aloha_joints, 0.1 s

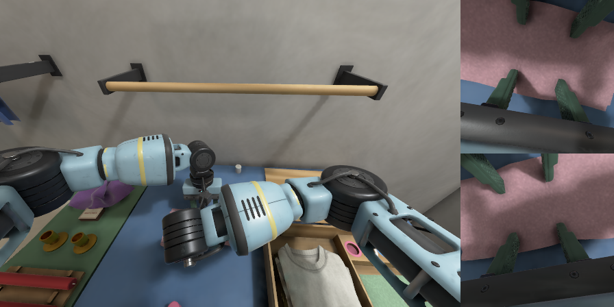R joints 109 0 -96 106 -123 93 106, 413 79 16, 37 0 -93, 1 -100 0, 56. L joints 118 21 -101 86 102 -84 -115, 495 82 16, -23 -1 -97, -2 100 0, 56. Torso joints 367. Base. Head 0 38. Camera 214 0 481, 79 0 -61, 0 -100 0
[2.063, 0.369, -1.766, 1.508, 1.773, -1.459, -2.011, 0.51, 1.909, 0.005, -1.683, 1.854, -2.139, 1.621, 1.853, 0.51, 0.367, 0.000, 0.000, 0.000, 0.001, 0.661]

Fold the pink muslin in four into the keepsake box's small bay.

[2.060, 0.368, -1.767, 1.507, 1.771, -1.457, -2.012, 0.45, 1.906, 0.007, -1.682, 1.848, -2.134, 1.617, 1.848, 0.45, 0.366, 0.000, 0.000, 0.000, 0.001, 0.663]
